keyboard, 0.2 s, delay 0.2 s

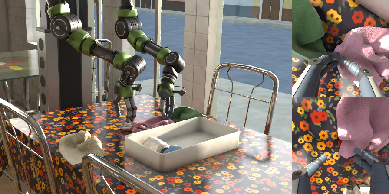R -84 554 1728, 0 100 0, 61 0 -79, 66, tips 0 -42 145, 12 41 147, -12 41 147. L 95 564 1768, 0 100 0, -50 0 -87, 1, tips 0 8 146, 12 -10 147, -12 -11 145. Base. Camera 1391, 0 26 97, 100 -2 0

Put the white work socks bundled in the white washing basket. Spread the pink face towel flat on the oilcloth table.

R> d1 s4 q3 x10 thumb 0 3 0 index 0 -2 0 middle 0 -2 0 L> x1
